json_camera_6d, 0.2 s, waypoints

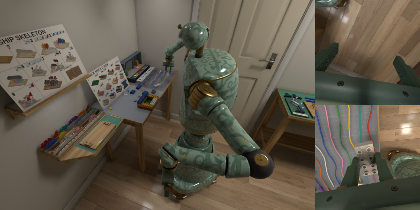R 109 -333 1580, -1 79 62, 97 16 -19, 31. L 46 347 711, 0 79 61, -10 61 -79, 110. Base. Camera 792, 0 -79 -61
{"right": {"position": [0.109, -0.333, 1.580], "rotation": [0.243, -0.597, 0.764, 0.970, 0.156, -0.186], "gripper": 0.031}, "left": {"position": [0.046, 0.347, 0.711], "rotation": [0.995, 0.059, -0.078, -0.098, 0.609, -0.787], "gripper": 0.110}, "base": [0.000, 0.000, 0.000]}

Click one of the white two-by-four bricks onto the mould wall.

{"right": {"position": [0.059, -0.288, 1.489], "rotation": [-0.194, -0.599, 0.777, 0.981, -0.111, 0.159], "gripper": 0.000}, "left": {"position": [0.045, 0.348, 0.712], "rotation": [0.995, 0.060, -0.077, -0.097, 0.606, -0.789], "gripper": 0.110}, "base": [0.000, 0.001, 0.000]}
